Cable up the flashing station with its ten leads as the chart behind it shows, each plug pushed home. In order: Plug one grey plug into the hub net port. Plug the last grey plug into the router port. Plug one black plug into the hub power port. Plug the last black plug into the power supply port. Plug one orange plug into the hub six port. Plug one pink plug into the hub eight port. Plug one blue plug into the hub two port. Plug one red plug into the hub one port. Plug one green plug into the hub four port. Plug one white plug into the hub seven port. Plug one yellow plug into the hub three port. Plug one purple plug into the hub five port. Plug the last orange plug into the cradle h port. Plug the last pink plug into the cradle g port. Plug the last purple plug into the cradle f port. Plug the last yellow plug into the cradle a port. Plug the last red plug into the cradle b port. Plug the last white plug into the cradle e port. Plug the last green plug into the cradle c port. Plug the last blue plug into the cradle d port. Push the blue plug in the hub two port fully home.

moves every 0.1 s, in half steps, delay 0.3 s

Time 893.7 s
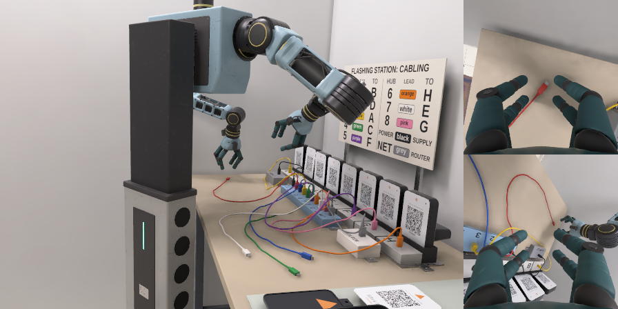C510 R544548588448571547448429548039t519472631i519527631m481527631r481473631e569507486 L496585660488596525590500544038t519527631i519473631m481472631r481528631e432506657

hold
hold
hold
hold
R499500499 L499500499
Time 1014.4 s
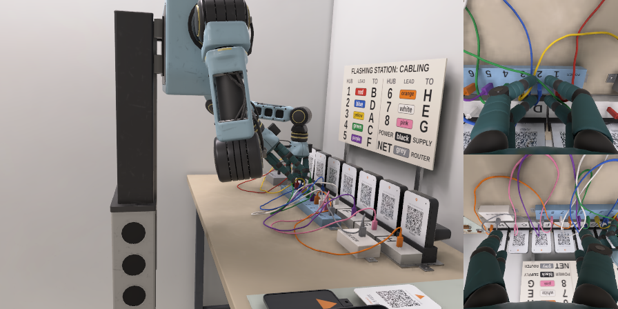C510 R541557521569571515479500598112t519434631i519566631m481566631r481434631e504535439 L559581592499600500479500598010t519513631i519487631m481486631r481513631e488516616

hold
hold
hold
L497500497500500497500t500495500i500505500m500505500r500494500
L497500497500502497500
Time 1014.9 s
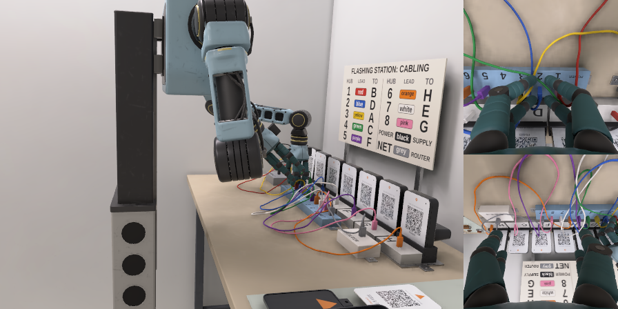C510 R541557521569571515479500598112t519434631i519566631m481566631r481434631e504535439 L559584592499600500479500598010t519513631i519487631m481486631r481513631e488517616

Lt500495500i500505500m500505500r500494500
Lt500495500i500505500m500505500r500494500
Lt500495500i500505500m500505500r500494500
Lt500495500i500505500m500506500r500493499
Lt500494500i500506500m500507500r500493499
R499500499 Li500507499m500502499r500496498
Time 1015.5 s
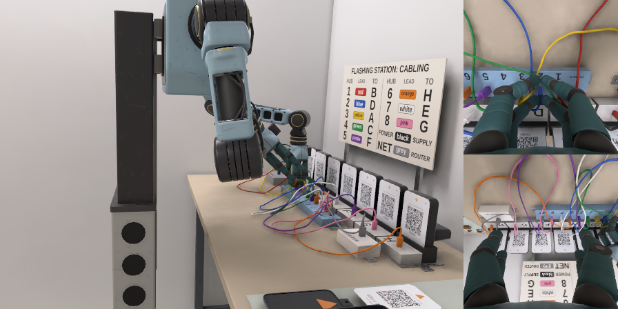C510 R541557521569571515479500598112t519434631i519566631m481566631r481434631e504535439 L559584592500600500480500598000t519507631i519492631m481491632r481508632e487517616

L499500499t500494497i500509496m500509496r500489495
Lt500484491i500523487m500523487r500475486
Lt500475484i500536475m500536476r500462474
Lt500470479i500543465m500543466r500456464
Li500542464m500541466
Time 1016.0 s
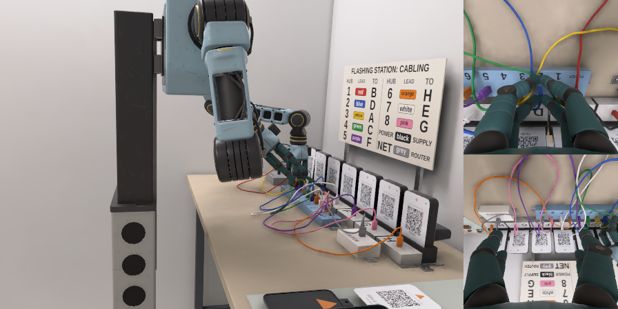C510 R541557521569571515479500598112t519434631i519566631m481566631r481434631e504535439 L559584592501600500480500598000t519505632i519493633m481492632r481507633e487517616

L500502500r500459465
L499504499t500472480
hold
L499506499
L499508499501498501500
L499510499
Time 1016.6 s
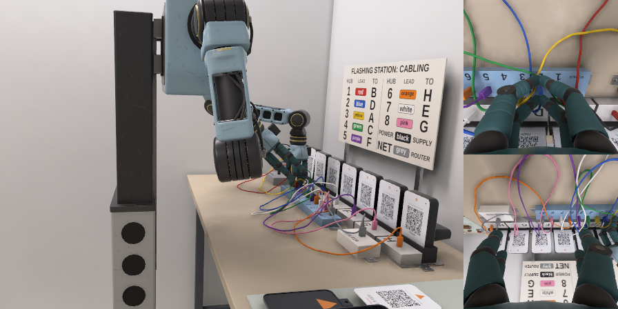C510 R541557521569571515479500598112t519434631i519566631m481566631r481434631e504535439 L559584592501600500480500598000t519503631i519494632m481494632r481503632e487517616

L499512499
L499514499499500501500
L499516499
hold
L500516500
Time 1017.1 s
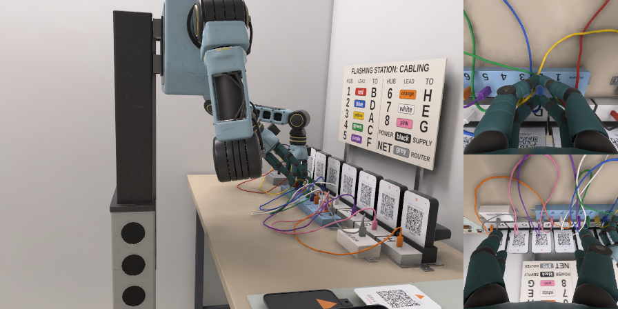C510 R540557521569571515479500598112t519434631i519566631m481566631r481434631e504535439 L559584592501600501479499598000t519503631i519494632m481494632r481503632e487517616

hold
hold
hold
hold
hold
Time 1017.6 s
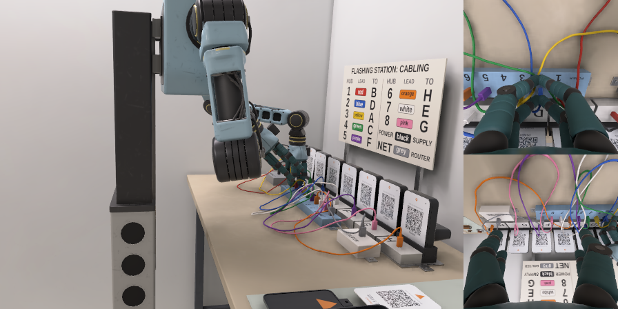C510 R540556521569571515479500598112t519434631i519566631m481566631r481434631e504535439 L559584592501600501479500598000t519503631i519494632m481494632r481503631e487517616

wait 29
L500508500t500473481i500541466m500541467r500461467
L499500499t500482488i500531478m500531479r500472479
L499498499t500499497i500509493m500509494r500494494
Lt500511500i500493498m500493499r500510499
Lt500511500i500492499m500491499r500512499
Lt500508501m500491500r500512500
L497494497m500492501
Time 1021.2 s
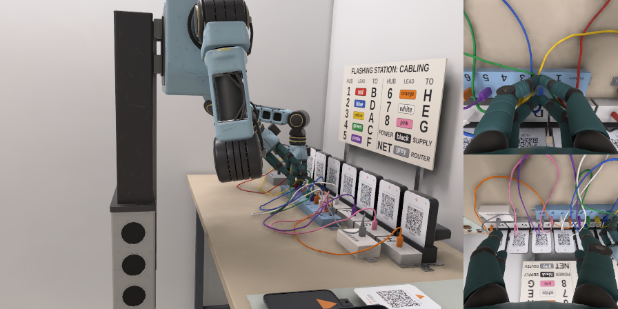C510 R541557521569571515479500598112t519434631i519566631m481566631r481434631e504535439 L559584592500600500479500598000t519505631i519494631m481493631r481504631e487517616

L499490499m500494500r500503501
L499480499
L499468499m500497500r500500501
L499454499m500499501
L499442499m500501501r500499500
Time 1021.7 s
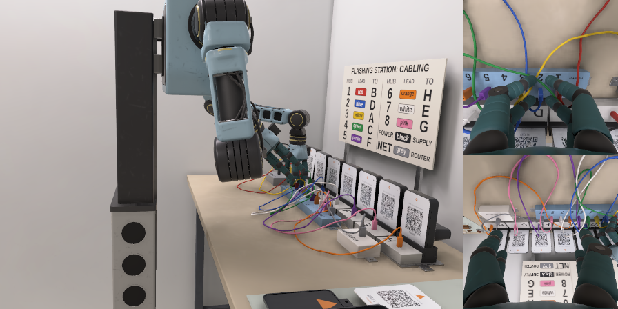C510 R541557521569571515479500598112t519434631i519566631m481566631r481434631e504535439 L559583592500600500479500598012t519514631i519486631m481484631r481515630e487517616

L500436497m500503500
L500434497
L500444497m500503500
L500456500
L500472500m500501500
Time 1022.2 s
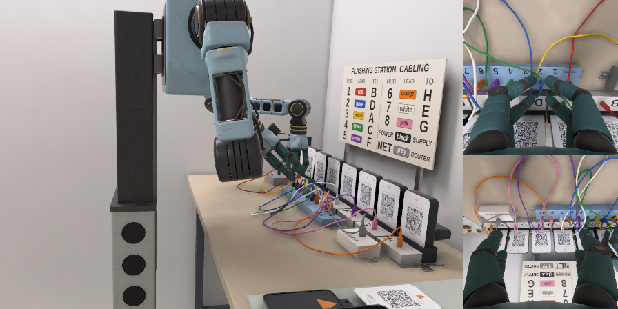C510 R541557521569571515479500598112t519434631i519566631m481566631r481434631e504535439 L559573592500600500479500598012t519514631i519486631m481483631r481515631e487514618

hold
hold
hold
L497500497
hold
